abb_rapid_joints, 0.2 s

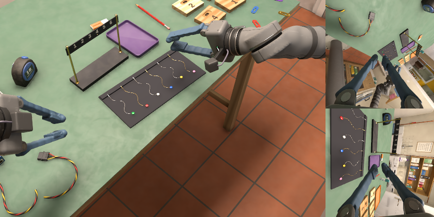R joints 20 47 -41 127 18 -68 -25, 584 -197 127, 90 16 -41, 38 22 90, 13. L joints 53 41 -40 86 -121 106 40, 587 187 159, 2 -63 -78, 66 -57 49, 14. Camera 176 349 748, 38 -46 -80, -77 -64 1
T_ROB_R: MoveAbsJ [20.0,46.5,-41.4,126.7,18.5,-68.1,-25.4], vmax, fine, tool0;
T_ROB_R: g_MoveTo 12.8;
T_ROB_L: MoveAbsJ [52.6,41.0,-39.6,85.9,-121.0,106.2,40.2], vmax, fine, tool0;
T_ROB_L: g_MoveTo 14.0;

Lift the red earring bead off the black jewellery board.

T_ROB_R: MoveAbsJ [29.3,38.0,-42.3,123.9,41.4,-89.9,-22.7], vmax, fine, tool0;
T_ROB_L: MoveAbsJ [56.6,36.5,-42.2,79.1,-122.5,110.6,48.7], vmax, fine, tool0;
